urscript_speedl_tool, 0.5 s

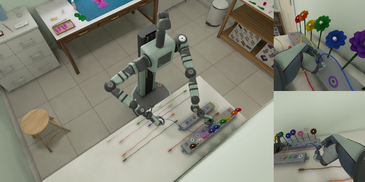R 175 1396 545, 84 50 22, 25 -1 -97, 0, tips 14 29 91, 16 43 92, 5 37 56, -9 36 49. L 559 1512 537, 18 55 -81, -96 -8 -26, 0, tips 15 -32 90, 16 -45 91, 5 -37 53, -8 -36 47. Base. Camera 1570, -2 86 50, 100 3 0

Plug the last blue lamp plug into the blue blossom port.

speedl(in_tool([0.001, -0.001, 0.000, 0.00, 0.00, 0.00]), a=5) # right
rq_move(253) # right
set_thumb([0.000, 0.000, 0.000]) # right
set_index([0.000, 0.000, 0.000]) # right
set_middle([0.000, 0.000, 0.000]) # right
set_ring([0.000, 0.000, 0.000]) # right
speedl(in_tool([-0.024, 0.002, 0.010, 0.00, 0.00, 0.00]), a=5) # left
rq_move(253) # left
set_thumb([0.000, 0.000, 0.000]) # left
set_index([0.000, 0.000, 0.000]) # left
set_middle([0.000, 0.000, 0.000]) # left
set_ring([0.000, 0.000, 0.000]) # left
set_base([0.000, 0.000, 0.000])
